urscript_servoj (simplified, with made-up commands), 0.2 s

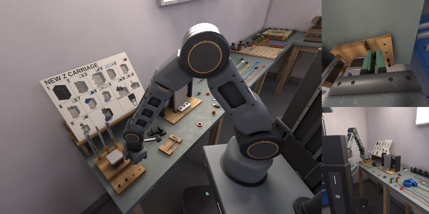R joints 12 28 121 -3 21 -43, 471 -89 72, 18 -6 -98, -55 82 -15, 9. Torso joints 479. Base. Camera 337 301 637, 0 -80 -61, -100 6 -8
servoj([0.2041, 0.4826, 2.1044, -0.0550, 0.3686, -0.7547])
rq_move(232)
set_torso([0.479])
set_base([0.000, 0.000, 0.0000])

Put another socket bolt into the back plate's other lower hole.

servoj([0.2501, 0.4462, 2.1634, -0.0711, 0.2799, -0.6342])
rq_move(254)
set_base([0.000, 0.000, 0.0005])
